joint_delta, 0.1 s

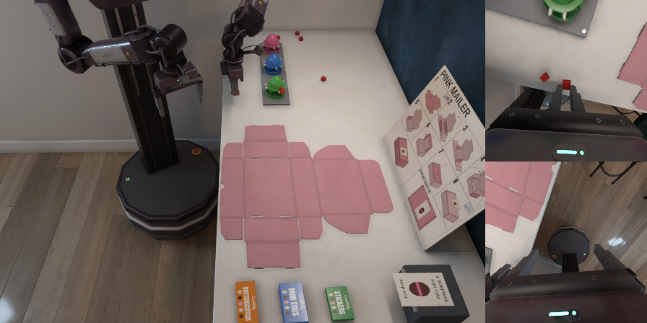R joints 3 -2 -36 110 -1 -113 37, 375 1 985, 0 0 -100, 0 -100 0, 110. L joints 9 65 -53 120 -65 -42 14, 254 246 863, 0 0 -100, 94 -35 0, 15. Torso joints 869. Base. Camera 1199 -263 1698, -57 33 -75, 50 86 -1

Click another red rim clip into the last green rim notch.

L484601521514553580410485 B500500500
